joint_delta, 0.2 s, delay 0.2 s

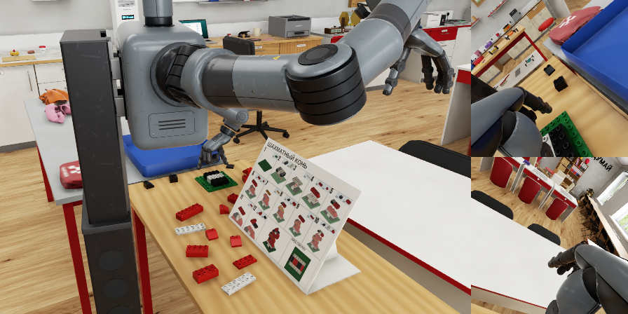R joints 61 85 -33 105 -100 80 -144, 553 -243 533, 1 0 -100, 100 0 1, 96, tips 17 -13 122, 29 106 123, 6 107 125, -18 107 121. L joints 0 68 -32 92 80 -95 -157, 285 482 62, 0 -2 -100, 98 20 0, 69, tips 17 13 122, 29 -101 125, 6 -44 75, -13 -40 67. Torso joints 769. Base. Camera -75 -977 760, 27 87 -40, 96 -30 0

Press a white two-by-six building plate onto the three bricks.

R499501500501501499500500 L466522532559534503565480t500485502i499511500m500500500r500500500 B500500500
